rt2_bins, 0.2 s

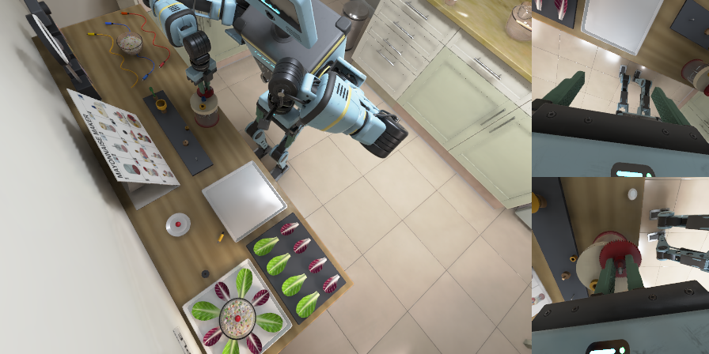R 371 -161 991, 0 0 -100, -100 -5 0, 18. L 412 240 1183, 0 0 -100, 0 -100 0, 110. Base. Camera 774 469 1819, -34 -20 -92, -70 71 10

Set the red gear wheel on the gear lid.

0 128 128 128 128 128 128 182 128 128 128 128 128 128 0 128 128 128
